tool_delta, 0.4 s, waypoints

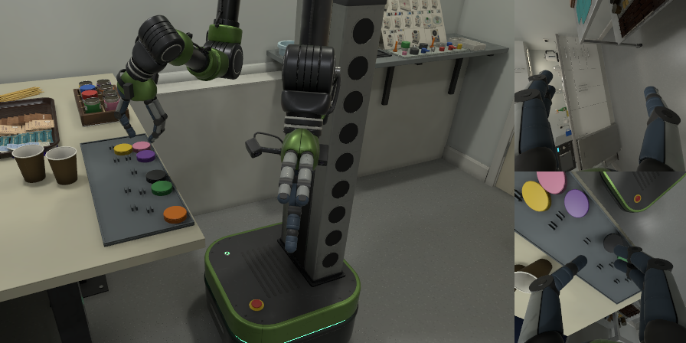R -262 436 937, 0 100 1, 97 0 -23, 38, tips 0 -28 145, 12 27 147, -12 28 147. L 58 354 486, -14 46 -88, 7 89 45, 126, tips 0 75 145, 12 -74 147, -12 -74 147. Base. Camera 1306, 1 50 87, 100 -3 0

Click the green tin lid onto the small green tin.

R439565524499499500501t500499501i500500500m500500500 L500500500 B500500500
